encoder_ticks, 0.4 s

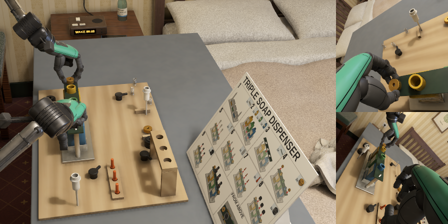R joints 66 72 -29 106 124 -78 -49, 476 -238 203, 13 26 -96, 17 95 28, 21, tips 16 21 106, 17 72 107, 6 43 75, -10 40 66, -22 39 59. L joints 142 46 -118 125 75 -80 98, 498 147 129, 0 0 -100, -93 -37 0, 16, tips 13 -32 123, 25 -62 125, 6 -62 125, -10 -43 56, -22 -41 51. Torso joints 168. Base. Camera 482 -1174 902, 20 80 -56, 98 -22 4
2793,2869,1720,3249,3456,1158,1491,21,16,21,106,17,72,107,6,43,75,-10,40,66,-22,39,59,3661,2575,705,3466,2901,1133,3166,16,13,-32,123,25,-62,125,6,-62,125,-10,-43,56,-22,-41,51,168,0,0,2048

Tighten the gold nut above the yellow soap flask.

2791,2871,1720,3247,3458,1158,1488,22,16,21,106,17,72,107,6,43,75,-10,40,66,-22,39,59,3657,2611,711,3480,2887,1182,3081,1,14,-53,115,22,-49,121,5,-50,119,-11,-42,56,-21,-41,52,168,0,0,2048
